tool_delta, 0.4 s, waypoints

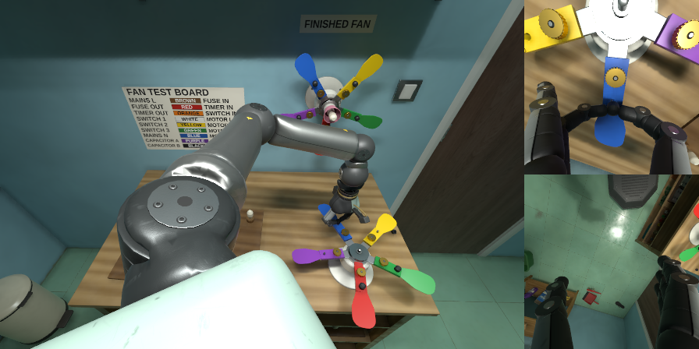R 538 330 -121, 0 100 0, -44 0 90, 126, tips 0 -75 145, 23 74 147, 0 74 147, -23 74 147. L 262 664 480, 4 100 2, -92 4 -38, 12, tips 0 18 129, 23 -88 141, 0 -13 130, -23 -88 141. Base. Head 64 42. Camera 783, 0 67 74, 100 0 0

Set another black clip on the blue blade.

R500500500500500500500 L500500510500500500488t500497499i500496497m500503498r500496497 B500500500 E498500
